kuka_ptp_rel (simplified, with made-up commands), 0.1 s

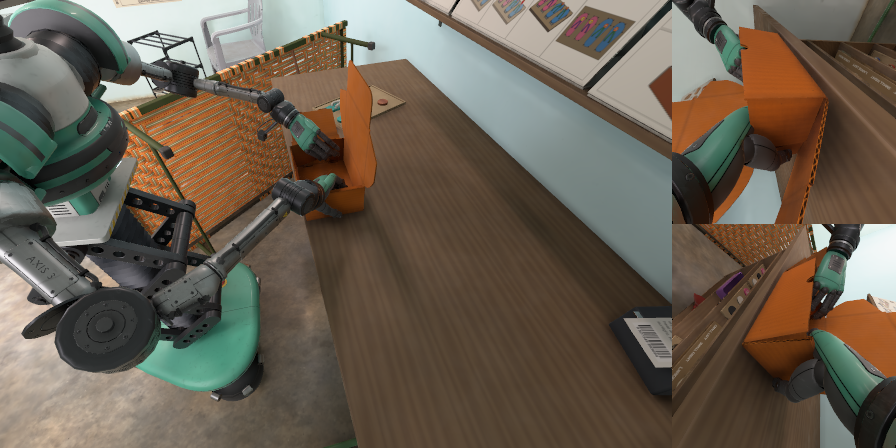R joints 56 46 -64 99 71 -37 -56, 563 -83 821, 55 3 -84, 5 100 7, 16, tips 14 27 124, 21 57 125, 4 59 125, -12 61 121, -28 62 109. L joints 41 49 -48 103 61 -32 -67, 583 133 833, 74 2 -67, -4 100 -2, 0, tips 12 -37 124, 21 -49 118, 6 -51 115, -12 -81 122, -27 -82 110. Torso joints 232. Base. Camera 476 -617 1369, 10 66 -75, 98 -20 -4

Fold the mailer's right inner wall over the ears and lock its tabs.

R: GRIP(19.1)
R: SET_index({index_x 0.0, index_y 1.1, index_z 0.0})
R: SET_middle({middle_x 0.0, middle_y 1.4, middle_z 0.0})
R: SET_ring({ring_x 0.0, ring_y 2.0, ring_z 0.0})
R: SET_little({little_x 0.0, little_y 1.3, little_z 0.0})
